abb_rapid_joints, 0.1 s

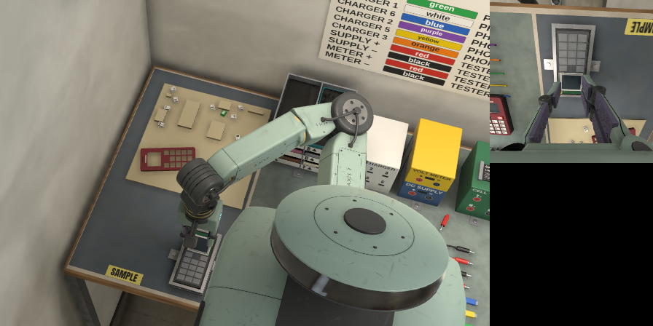R joints -2 98 -69 139 -69 97 -38, 315 284 69, 0 0 -100, -2 100 0, 35. Torso joints 576. Base. Camera -330 93 1525, 50 9 -86, 26 -96 5
MoveAbsJ [-1.8,97.6,-69.4,138.5,-69.2,97.4,-37.9], vmax, fine, tool0;
g_MoveTo 35.2;
Set_torso [576.4];
Set_base [0.0,0.0,0.0];

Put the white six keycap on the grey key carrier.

MoveAbsJ [6.2,98.5,-70.4,135.4,-70.0,97.1,-52.7], vmax, fine, tool0;
g_MoveTo 14.3;
